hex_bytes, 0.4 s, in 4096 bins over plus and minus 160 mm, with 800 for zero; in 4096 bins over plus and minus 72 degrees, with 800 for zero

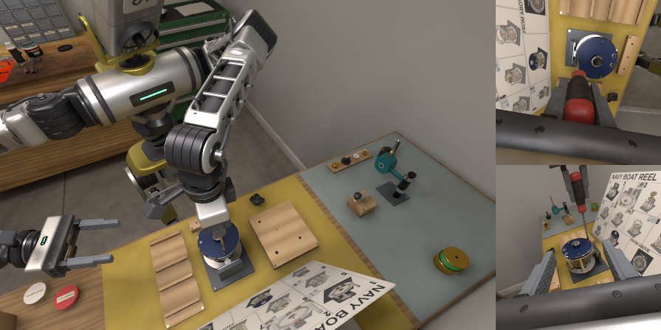R -304 456 209, 97 18 17, 17 0 -98, 66. L -83 432 231, 0 100 1, -33 0 94, 29. Base. Camera 692, -3 75 66, 100 5 0

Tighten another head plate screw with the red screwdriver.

8008008008008008006738067FC85E8077FEA4DFFE800800800
